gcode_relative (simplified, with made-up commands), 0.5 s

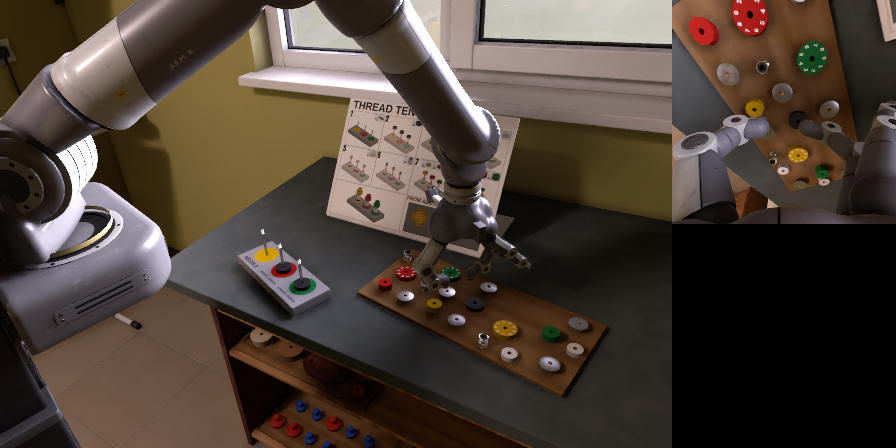R 594 -247 822, 0 0 -100, 92 -38 -1, 36, tips 0 -31 158, 30 121 160, 0 28 161, -30 125 157. Camera -31 -678 1406, 54 66 -51, 74 -67 -9

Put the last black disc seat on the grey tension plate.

G91 G1 X12.2 Y-25.6 Z-24.2 A-0.1 B0.3 C-1.8 S35.0
